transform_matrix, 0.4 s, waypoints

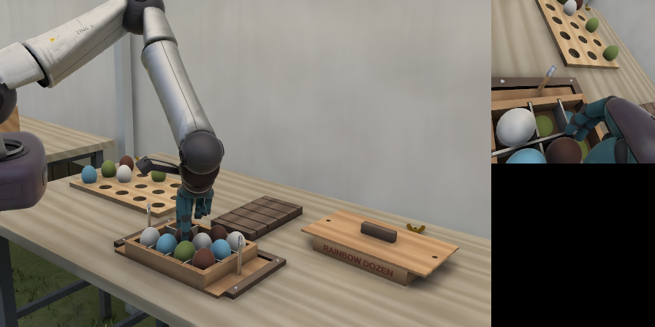R 418 -39 56, -7 2 -100, 24 97 0, 46, tips 15 16 124, 24 77 126, 6 77 125, -10 41 64, -22 40 58. Base. Camera 153 -1003 515, 37 88 -29, 93 -37 3
matrix: -0.968 0.242 -0.066 0.418 0.242 0.970 0.017 -0.039 0.068 0.000 -0.998 0.056; gripper: 0.046; thumb: 0.015 0.016 0.124; index: 0.024 0.077 0.126; middle: 0.006 0.077 0.125; ring: -0.010 0.041 0.064; little: -0.022 0.040 0.058
base: 0.000 0.000 0.000

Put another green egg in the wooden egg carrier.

matrix: -0.968 0.242 -0.066 0.418 0.242 0.970 0.017 -0.037 0.068 0.000 -0.998 0.066; gripper: 0.045; thumb: 0.015 0.017 0.124; middle: 0.006 0.078 0.125; ring: -0.010 0.041 0.066; little: -0.021 0.039 0.060
